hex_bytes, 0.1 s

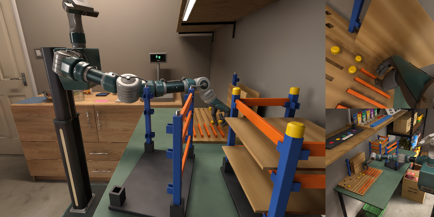R 275 349 813, 1 100 0, 100 -1 -6, 13, tips 14 33 124, 24 60 126, 6 61 126, -10 40 66, -21 39 59. Base. Camera 400, -1 31 95, 100 2 0

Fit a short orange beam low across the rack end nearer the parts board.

800800800800800800DED800800800800800800800800800800800800800800800800800800
